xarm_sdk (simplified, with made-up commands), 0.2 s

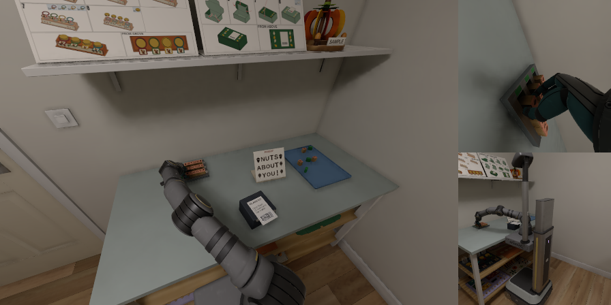R 686 125 34, 5 -42 -91, 100 -2 6, 12, tips 12 23 104, 13 58 105, 6 38 53. Base. Camera 21 129 676, 74 -28 -62, -36 -93 0
arm.set_servo_cartesian([685.5, 124.7, 34.1, 176.0, 24.7, 87.2])
arm.set_gripper_position(127)
arm.move_thumb(12.3, 23.0, 104.2)
arm.move_index(12.7, 57.7, 104.8)
arm.move_middle(5.6, 37.5, 52.8)
base.move(0.0, 0.0, 0.0)

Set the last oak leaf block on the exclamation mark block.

arm.set_servo_cartesian([684.4, 120.8, 59.3, 175.9, 24.5, 86.9])
arm.set_gripper_position(109)
arm.move_thumb(12.4, 24.0, 104.2)
arm.move_index(12.7, 56.6, 104.8)
arm.move_middle(5.6, 37.5, 52.7)
base.move(0.0, 0.3, 0.0)
